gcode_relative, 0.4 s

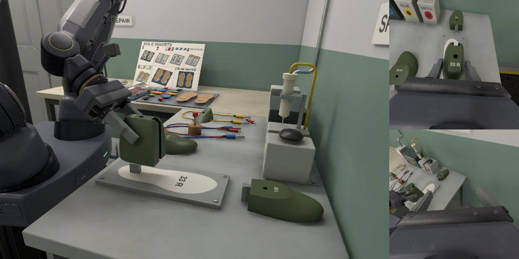R 340 -488 326, 76 35 -54, 40 -92 -3, 110. L 356 -162 114, 75 -16 -64, -20 -98 1, 53. Camera 498 -640 301, -5 94 -34, 100 7 3

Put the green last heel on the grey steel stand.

T1 G91 G1 X-0.1 Y-0.2 Z-0.1
T2 G91 G1 X-4.8 Y4.0 Z-9.1 A0.0 B0.0 C0.0 S39.9
